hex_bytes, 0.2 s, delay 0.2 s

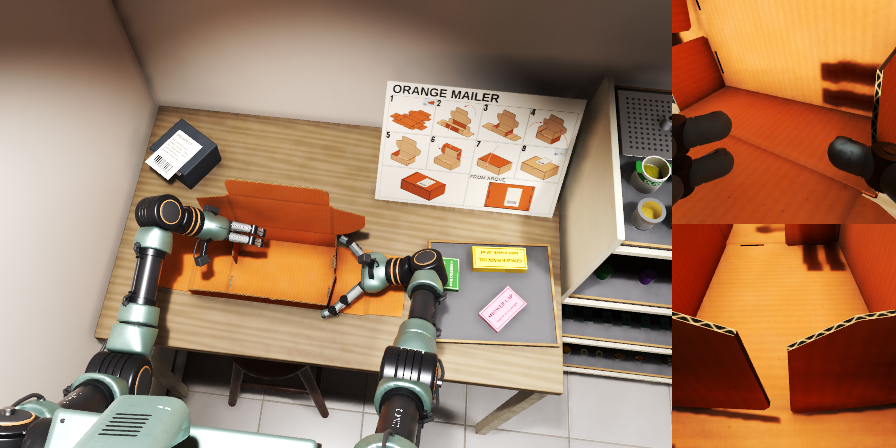R -23 1373 516, -91 41 12, 12 -3 99, 126, tips 0 -91 135, 12 88 138, -12 88 137. L -193 1300 572, 64 76 12, -75 57 33, 51, tips 0 33 133, 12 -36 136, -12 -35 136. Base. Camera 1398, 0 91 42, 100 0 0

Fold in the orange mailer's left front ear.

7FB80A80480080080000080080080080080C7FA8008008007E37B57868008008007D980081F804800800800800800800800800800
